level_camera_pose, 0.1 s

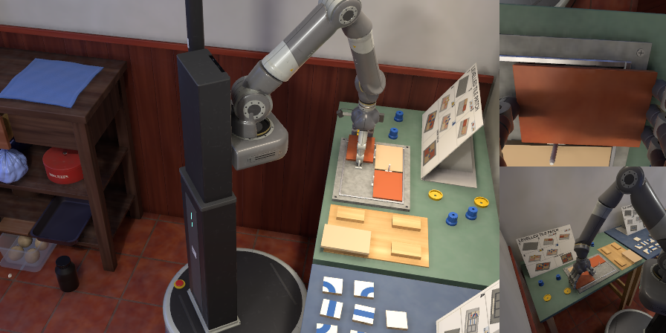R 421 1354 1806, 1 100 2, 20 -2 98, 142, tips 0 -83 177, 30 83 179, 0 83 179, -30 83 179. Base. Camera 1390, 0 63 78, 100 -1 0
R605838701501600502520498598142t500500500i500500500m500500500r500500500 B500500500

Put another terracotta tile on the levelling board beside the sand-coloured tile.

R605839701501600503520497598144t500499500i500502500m500502500r500502500
